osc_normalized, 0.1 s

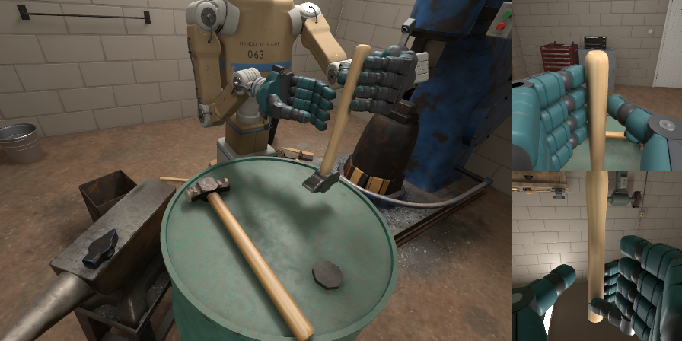R 630 -185 411, 98 17 -1, -17 98 0, 55, tips 0 -42 180, 43 39 184, 14 39 184, -14 39 184, -43 39 184. L 710 -161 509, 14 -99 0, -99 -14 1, 20, tips 0 24 179, 43 -21 183, 14 -21 183, -14 -21 183, -43 -21 183. Camera 1063 -627 647, -68 45 -58, 50 86 9

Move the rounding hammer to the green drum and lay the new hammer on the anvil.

[0.057, 0.009, -0.001, 0.000, 0.000, 0.000, 0.35, 0.000, 0.008, 0.000, 0.000, -0.006, 0.000, 0.000, -0.006, 0.000, 0.000, -0.006, 0.000, 0.000, -0.006, 0.000, 0.000, 0.000, 0.000, 0.000, 0.000, 0.000, 0.93, 0.000, 0.000, 0.000, 0.000, 0.000, 0.000, 0.000, 0.000, 0.000, 0.000, 0.000, 0.000, 0.000, 0.000, 0.000]
